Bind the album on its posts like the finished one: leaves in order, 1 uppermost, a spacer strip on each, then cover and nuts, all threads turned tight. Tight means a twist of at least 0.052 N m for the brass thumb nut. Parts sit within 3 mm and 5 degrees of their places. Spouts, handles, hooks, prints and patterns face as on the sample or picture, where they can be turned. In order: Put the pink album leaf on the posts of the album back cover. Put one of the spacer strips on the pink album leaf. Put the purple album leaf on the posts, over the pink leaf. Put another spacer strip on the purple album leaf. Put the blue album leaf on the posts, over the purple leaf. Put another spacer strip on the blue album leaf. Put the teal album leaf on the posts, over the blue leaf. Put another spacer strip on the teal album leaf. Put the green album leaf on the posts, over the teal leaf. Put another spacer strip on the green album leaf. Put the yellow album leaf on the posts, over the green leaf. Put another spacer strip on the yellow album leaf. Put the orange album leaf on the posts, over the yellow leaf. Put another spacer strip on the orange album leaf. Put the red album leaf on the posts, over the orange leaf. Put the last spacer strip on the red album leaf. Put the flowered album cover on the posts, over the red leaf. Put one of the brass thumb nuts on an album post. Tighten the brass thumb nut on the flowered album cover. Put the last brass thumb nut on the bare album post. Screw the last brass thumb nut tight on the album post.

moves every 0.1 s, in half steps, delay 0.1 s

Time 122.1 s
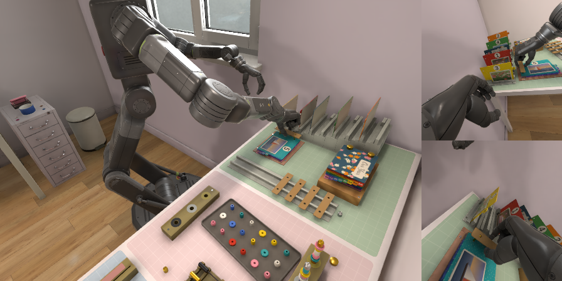C537 R573648455527596504567479571009t515529625i515564625m506543572r490540564l478539558e498571383 L545631515505593463407518531031t515476624i521430625m504431625r488430622l472428609e453593582

R498508501t500501500i500499500
R498502501t500499500i500501500
Rt500499500i500502500
Rt500498500i500502500
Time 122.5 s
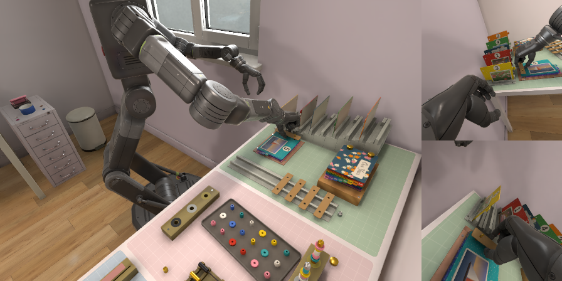C537 R573650455527596504567479571010t515528625i515565625m506543572r490540564l478539558e498573384 L545631515505593463407518531031t515476624i521430625m504431625r488430622l472428609e453593582

Rt500497500i500503500
Rt500495500i500504500m500500501r500500501
Rt500497500l500500501
Rm500500502r500500501
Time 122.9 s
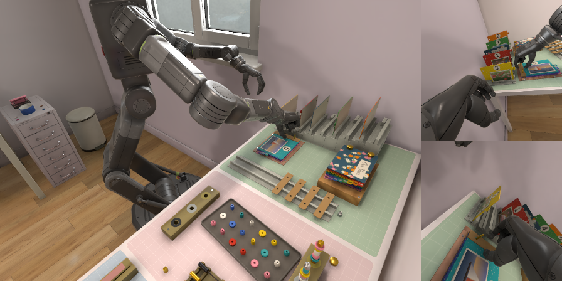C537 R573650455527596504567479571016t515525625i515568625m506543573r490540565l478539558e498573384 L545631515505593463407518531031t515476624i521430625m504431625r488430622l472428609e453593582

Rr500500501
Rl501500501
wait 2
R498478500t501505500i500495500
R499460498502502500500
R500452492510508501500t500502500i499498500
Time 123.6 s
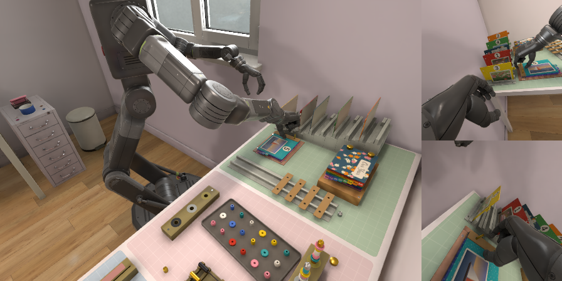C537 R573649455527596504567479571016t515525625i515569625m506543574r490540566l479539559e498572384 L545631515505593463407518531031t515476624i521430625m504431625r488430622l472428609e453593582

R498460485518516502500t500503499i500499499m500500499l500500499
R500460477526524504500t500501500i500499500m500501500l500500501
R501458471532528506500t500502500i500498500l500500499
R502452468538534505500t500501500m500500499r500500499
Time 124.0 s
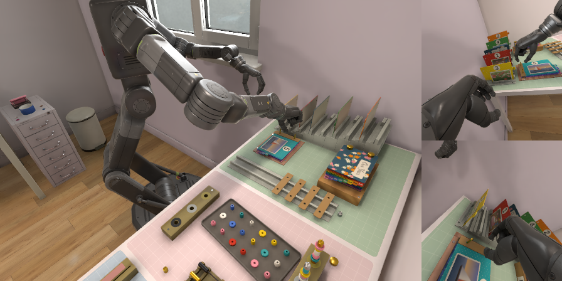C537 R573641452526596512574473561010t515529624i515565625m506543574r490540566l479539559e494570379 L545631515505593463407518531031t515476624i521430625m504431625r488430622l472428609e453593582

R501448463542538506500t499500500i500499500m500500501r500500501l501500500
R503448464544540507500t500499500m500500501r500500501l500500501
R507450465546540507500t500499500e455514480
R517458467546540507500
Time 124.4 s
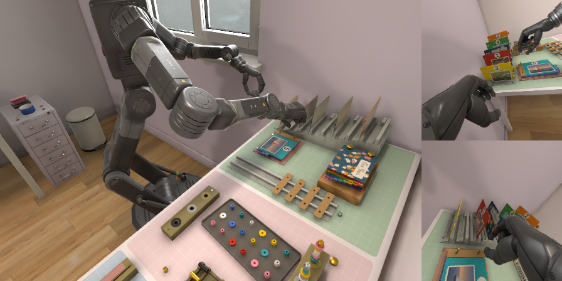C537 R574631446527591531588464531009t515530624i515564625m506544574r490540566l479539559e485572373 L545631515505593463407518531031t515476624i521430625m504431625r488430622l472428609e453593582

R526464470546542507500
R537476474546542507500
R545482476546542507500
R549486477544540507500
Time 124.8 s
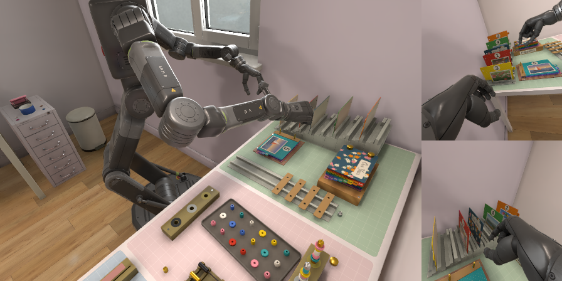C537 R579624440533580551593465493009t515529624i515564625m506544574r490540566l478539560e478578373 L545631515505593463407518531031t515476624i521430625m504431625r488430622l472428609e453593582

R549486477544540507500
R551484480544542507500
R550486482544542507500
R548486483542540506500
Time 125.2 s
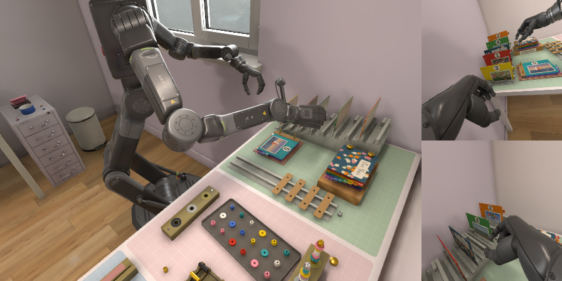C537 R590621436545564562588478458009t515529624i515564625m506544574r490540566l478539560e477590382 L545631515505593463407518531031t515476624i521430625m504431625r488430622l472428609e453593582

R543486484540536506500e512540559
R536488487534530505500
R530488489528526503500
R520492493520520503500
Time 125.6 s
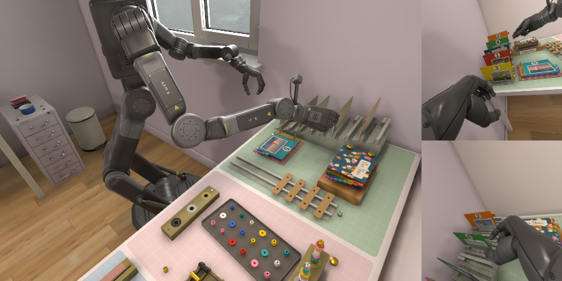C537 R600618433559549565575498434009t515529624i515564625m506544574r490540566l478539560e479599393 L545631515505593463407518531031t515476624i521430625m504431625r488430622l472428609e453593582

R514492495514514502500
R507494498508508502500
hold
hold
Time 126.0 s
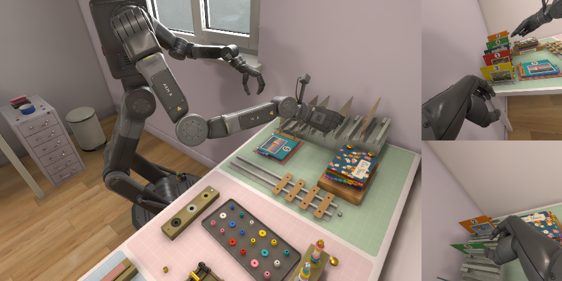C537 R604617431565543563567507427009t515529624i515564625m506544574r490540566l478539560e480601400 L545631515505593463407518531031t515476624i521430625m504431625r488430622l472428609e453593582

hold
hold
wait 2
R508504510
R517510521499500498500
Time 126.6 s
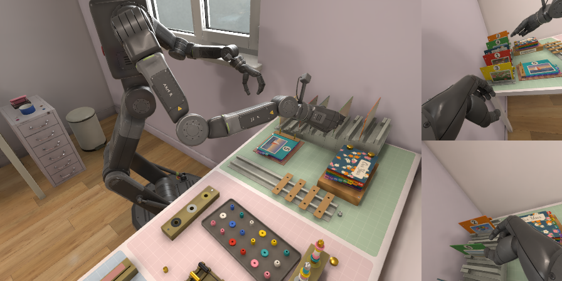C537 R604617431565543563567507426009t515529624i515564625m506544574r490540566l478539560e480601400 L545631515505593463407518531031t515476624i521430625m504431625r488430622l472428609e453593582

R524512527
R524512527
R521512524
R517510521
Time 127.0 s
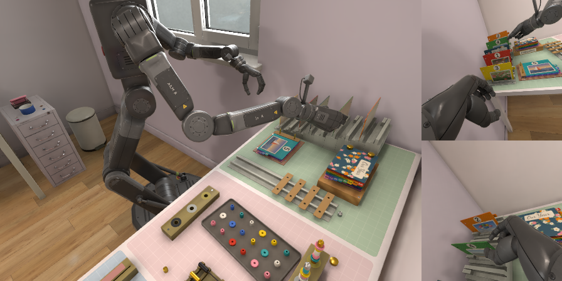C537 R610620436565542563567506426009t515529624i515564625m506544574r490540566l478539560e484602406 L545631515505593463407518531031t515476624i521430625m504431625r488430622l472428609e453593582

R509506515
hold
hold
Rt500503500i500498500
Rt500505500i500496500
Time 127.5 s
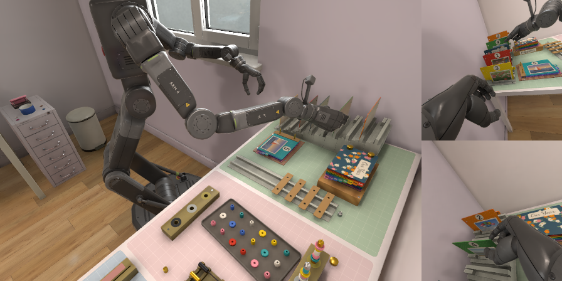C537 R611621438565542563567506426009t515529624i515564625m506544574r490540566l478539560e487602409 L545631515505593463407518531031t515476624i521430625m504431625r488430622l472428609e453593582

Rt500505500i500495500
Rt500505500i500495500
Rt500504500i501495500
Rt500504500i501495500
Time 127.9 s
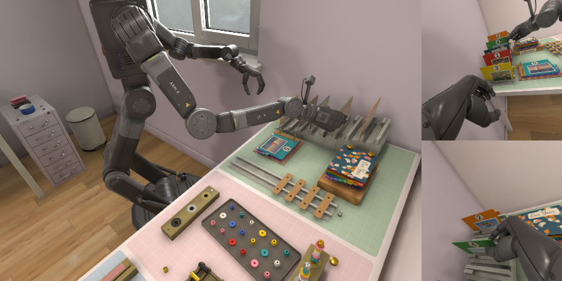C537 R611621438565542563567506426001t515535624i516558626m506544574r490540566l478539560e487602409 L545631515505593463407518531031t515476624i521430625m504431625r488430622l472428609e453593582

Rt500505500i501495500
Rt500505500i501495500
Rt500505500i500496500
Rt500503498i500496498m500500499r500500499
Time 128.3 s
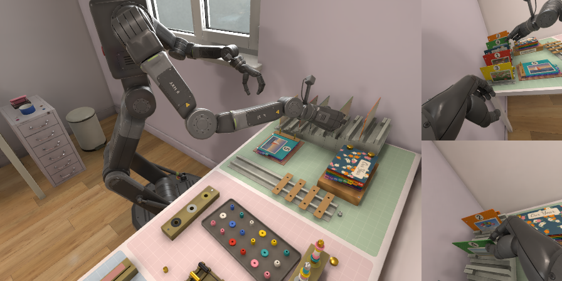C537 R611621438565542563567506426000t515540625i517554626m506544574r490540566l478539560e487602409 L545631515505593463407518531031t515476624i521430625m504431625r488430622l472428609e453593582

Rt500507497i501492497m500500497r500500497l501500498
Rt501511495i502489495
Rt501514495i501493496m500500497r500500497l501500497
Rt501513495m500500497r500500497
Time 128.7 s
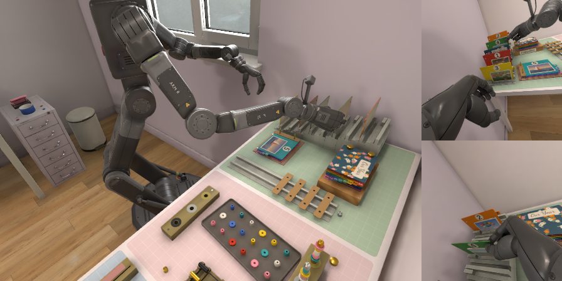C537 R611621438565542563567506426000t515538625i517550625m506544572r490540564l479539558e487602409 L545631515505593463407518531031t515476624i521430625m504431625r488430622l472428609e453593582

R498484501t501513495m500500497r500500497l501500497
R496464499t502511496i502491496m500500497r500500497
R484454483t502509497m500500497r500500497l500500498
R459464459i502489496m500500497r500501497l500500498e467494444
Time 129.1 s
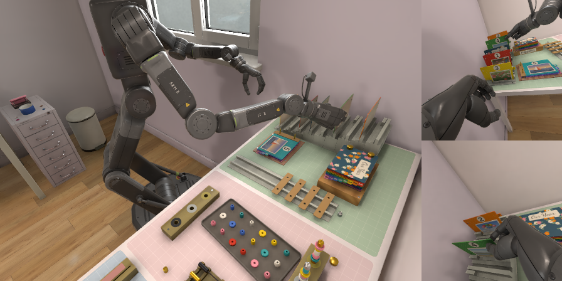C537 R611617438565542563567506426000t515541623i517553625m506544568r490540560l479539555e487602409 L545631515505593463407518531031t515476624i521430625m504431625r488430622l472428609e453593582

R436482436e445494424
R425492423t501509497m500500497r500501498l500501498e430492418
R423496421e425486421
R421498420e423478423
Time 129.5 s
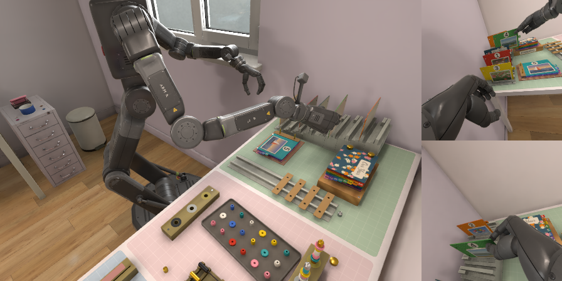C537 R599614425565542563567506426000t515541624i517553625m507544564r490541557l479540552e477601396 L545631514505593463407518531031t515476624i521430625m504431625r488430622l472428609e453593582

R421498422502500500500m500501499r499501499l500501499e422470425
R419498422503500503500
R427500438507502512500
R442504469516504525500r500502499l500501499
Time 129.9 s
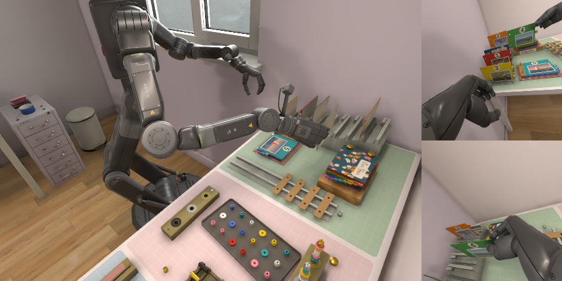C537 R583615408565543563567509426000t515541624i517552625m507545563r490542556l478541551e461595380 L545631515505593463407518531031t515476624i521430625m504431625r488430622l472428609e453593582

R455510499526506536500
R463514515532506543500
R467516523535506548500e519456468
R467516525537506551500e526456471
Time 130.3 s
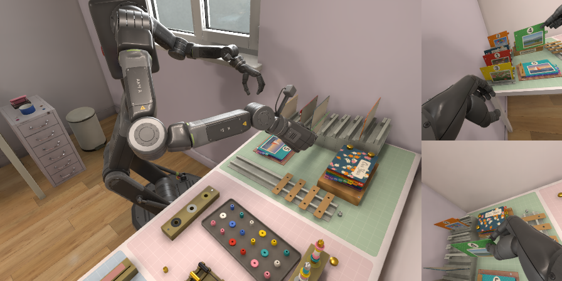C537 R574617408556546569558538428000t515541624i517552625m507545563r490543556l478542550e456587372 L545631515505593463407518531031t515476624i521430625m504431625r488430622l472428609e453593582

R465516524537508551500
R465516524537508551500
R467516525535508550500
R467516525537506551500
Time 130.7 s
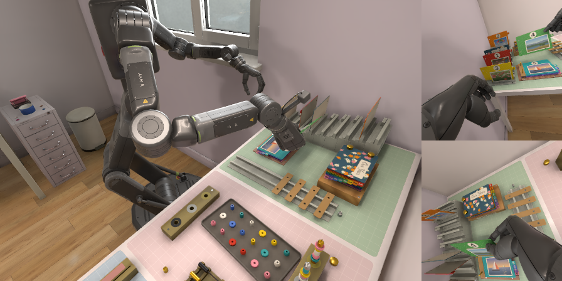C537 R567621413544545578534572439000t515541624i517552625m507545563r490543556l478542550e461581368 L545631515505593463407518531031t515476624i521430625m504431625r488430622l472428609e453593582

R465516524537506551500
R465516524537506551500
R467518525535506548500
R469518523534506546500
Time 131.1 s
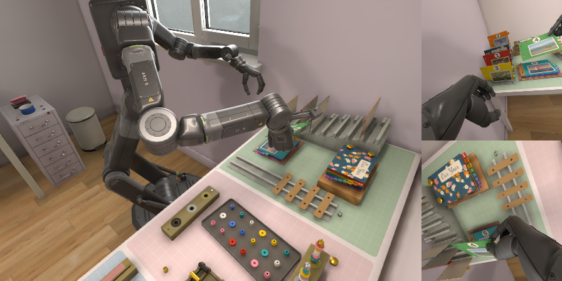C537 R560625418534538586502591459000t515541624i517552625m507545563r490543556l478542550e465580369 L545631515505593463407518531031t515476624i521430625m504431625r488430622l472428609e453593582

R476524523529506540500
R491532520524506535500
R501538521520504528500
R506534516515502520500
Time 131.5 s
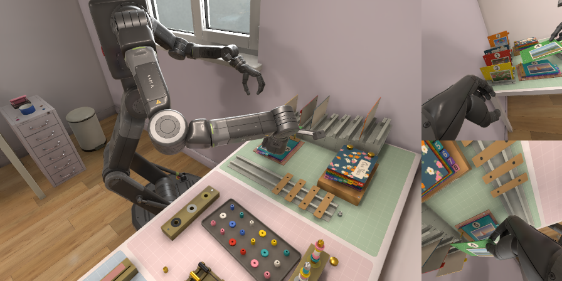C537 R556630422528529591475594478000t515541624i517552625m507545563r490543556l478542550e470584373 L545631515505593463407518531031t515476624i521430625m504431625r488430622l472428609e453593582

R505526512509502513500
R502512507
hold
hold
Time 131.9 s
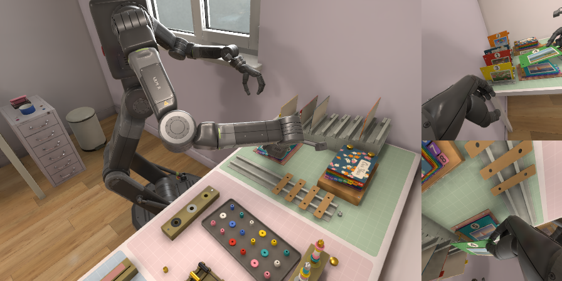C537 R557635424527526593467593484000t515541624i517552625m507545563r490543556l478542550e474588378 L545631515505593463407518531031t515476624i521430625m504431625r488430622l472428609e453593582

hold
hold
hold
R501508502502496500500
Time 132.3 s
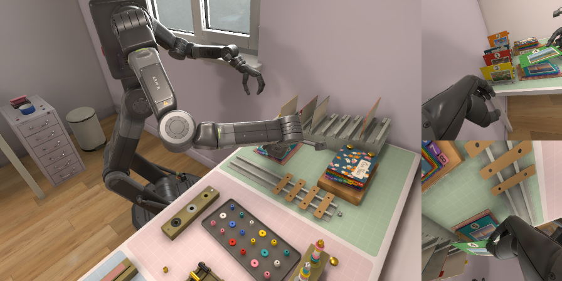C537 R557635424527526593467593484000t515541624i517552625m507545563r490543556l478542550e474588378 L545631515505593463407518531031t515476624i521430625m504431625r488430622l472428609e453593582

R505520505503494503500
R504522507503496503500
R501518504
R500514502
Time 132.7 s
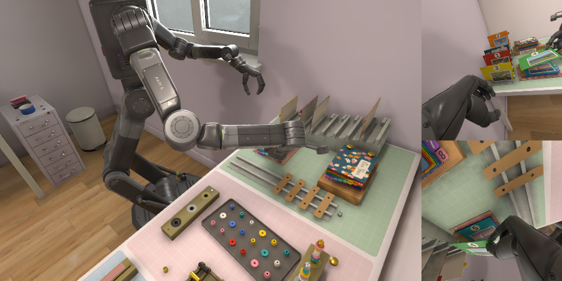C537 R558639425524524594466593485000t515541624i517552625m507545563r490543556l478542550e477589380 L545631515505593463407518531031t515476624i521430625m504431625r488430622l472428609e453593582

R498512501
R498512501
R498512501
R500514502500500498500
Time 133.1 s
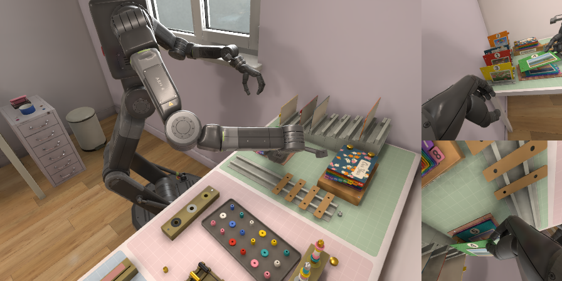C537 R558642425524524594466593485000t515541624i517552625m507545563r490543556l478542550e477590382 L545631515505593463407518531031t515476624i521430625m504431625r488430622l472428609e453593582

R500518502502500499500
R498524501503500497500t502510497
R496524501505500497500
R496516499503500497500
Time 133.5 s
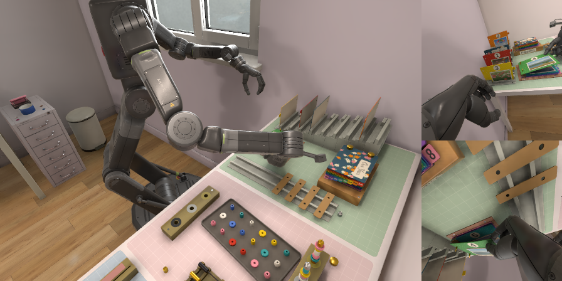C537 R558646425524522594468594486000t515541624i517552625m507545563r490543556l478542550e477591384 L545631515505593463407518531031t515476624i521430625m504431625r488430622l472428609e453593582

hold
R498498501
hold
R498498501
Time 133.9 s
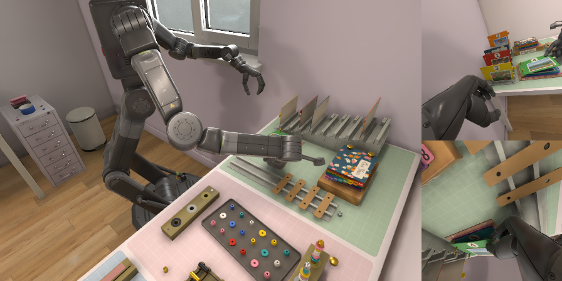C537 R558648425525521595469594487000t515541624i517553625m507545563r490543556l478542550e477592384 L545631515505593463407518531031t515476624i521430625m504431625r488430622l472428609e453593582

Rt501505498i501495498
R500496502t500500499i500499500
R500494502498500501500t500499500i500501500
R498492501495500503500t500499500i500501500
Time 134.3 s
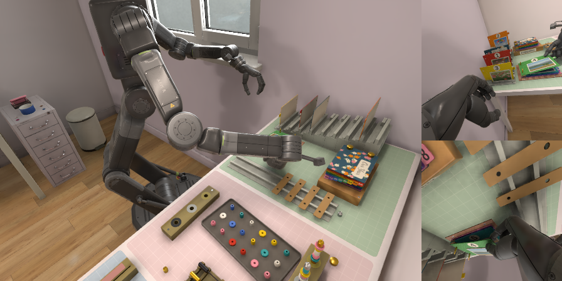C537 R558648425525521595469594487000t515540624i517554626m507545563r490543556l478542550e477592385 L545631515505593463407518531031t515476624i521430625m504431625r488430622l472428609e453593582

R493494494495500505500t500498500i500502499
R483496485494500507500t500497500i499503500
R475496477494500507500t500492500i499508500m500498503r500498504l500499503
R471492474495500505500m500499503
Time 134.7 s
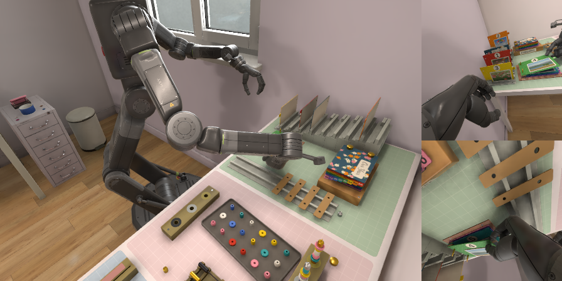C537 R556647423524526594465592484000t515537624i516556625m507545563r490543556l478542551e477591383 L545631515505593463407518531031t515476624i521430625m504431625r488430622l472428609e453593582

R471480474492500506500m500499507r500498507l501498506
R471464470489500510500i499503500r500500504l501499503
R473450468483494510500t500495500i499506500r500500504l501498503
R477448467476486506500t500493500i499507500m500500502l501499503
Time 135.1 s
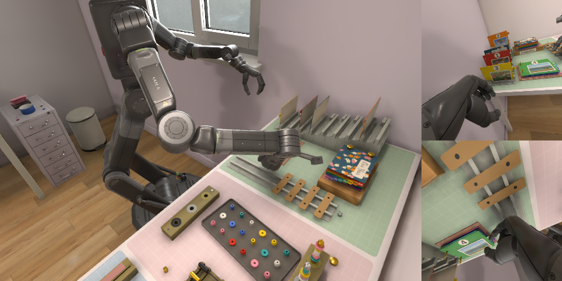C537 R551643417522533592460589478007t515531624i515563625m507543570r490541563l478540556e473588377 L545631515505593463407518531031t515476624i521430625m504431625r488430622l472428609e453593582

R487458470469476500500m500500502r500500502
R498474475467468494500m500500502r500500502
R508484477464460489500m500500502l500500501
R509488480462456486500m499500502r500499501
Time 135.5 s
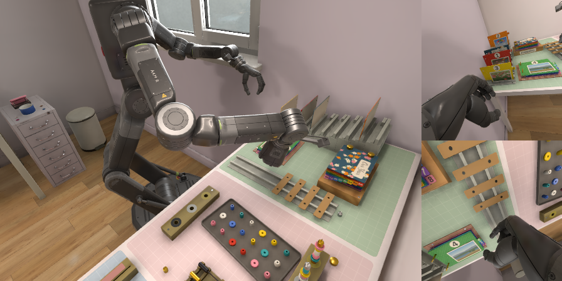C537 R549637410507552585468582453017t515524624i515570625m507543573r490541565l479539559e475579372 L545631515505593463407518531031t515476624i521430625m504431625r488430622l472428609e453593582

R507488479460454486500
R507488479460454486500
R508486477460456486500
R507488481460456486500
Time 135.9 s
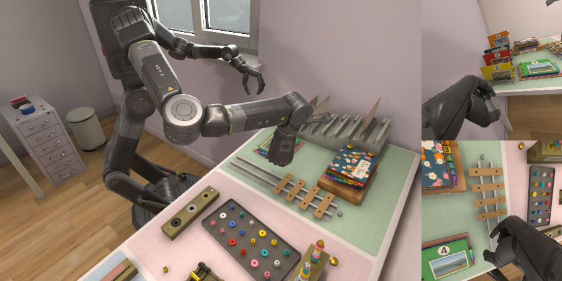C537 R550636405489573567495567426017t515524624i515570625m506543574r490540566l479539559e480575371 L545631515505593463407518531031t515476624i521430625m504431625r488430622l472428609e453593582

R505488481461456484500
R505490481461456484500
R504490483460456486500
R504490483460454486500
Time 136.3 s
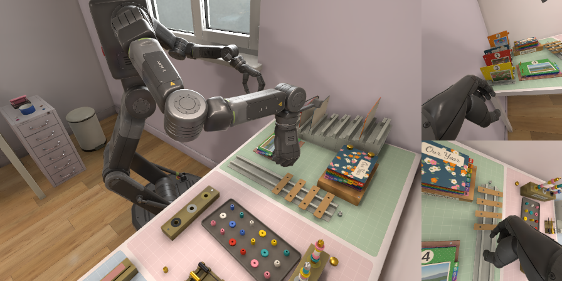C537 R551635400481590540526544414017t515524624i515570625m506543574r490540566l479539559e482571370 L545631515505593463407518531031t515476624i521430625m504431625r488430622l472428609e453593582

R502490482460454486500
R501492482460456486500
R501492482462458486500
R500496484466462487500
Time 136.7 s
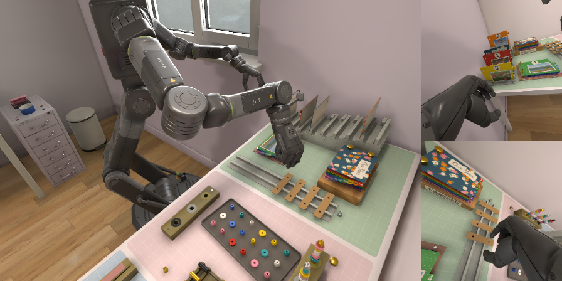C537 R553634394483598507556516419017t515524624i515570625m506543574r490540566l479539559e481568369 L545631515505593463407518531031t515476624i521430625m504431625r488430622l472428609e453593582

R500512485470468488500
R499538489478474490500
R499554496485482494500
R499556498
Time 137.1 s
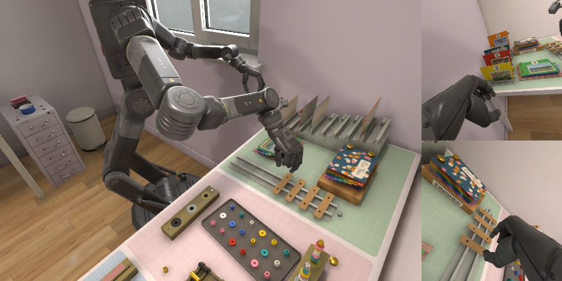C537 R553639391491599486573497431017t515524624i515570625m506543574r490540566l479539559e480568367 L545631515505593463407518531031t515476624i521430625m504431625r488430622l472428609e453593582

R498538500
R498518501
hold
hold
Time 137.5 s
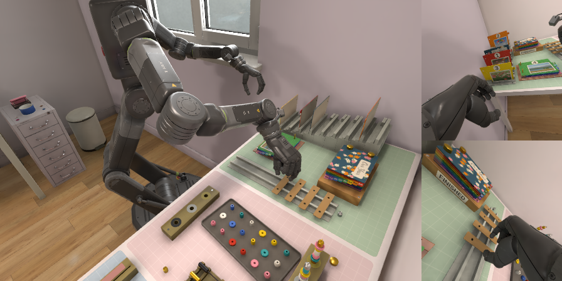C537 R553646390492598484574495433017t515524624i515570625m506543574r490540566l479539559e479572369 L545631515505593463407518531031t515476624i521430625m504431625r488430622l472428609e453593582

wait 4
R498516501
R498534501
R498544501e503518513
R498536500
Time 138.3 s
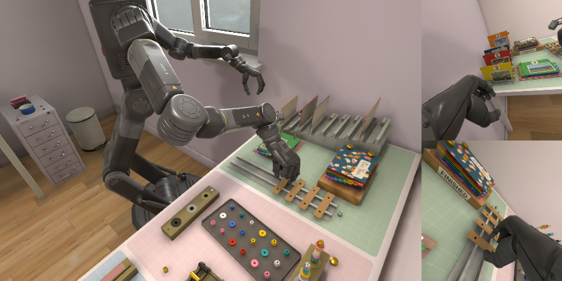C537 R553650391492598484574495433017t515524624i515570625m506543574r490540566l479539559e479574371 L545631515505593463407518531031t515476624i521430625m504431625r488430622l472428609e453593582

R500520502
hold
R498498501
Rt500502500i500498500
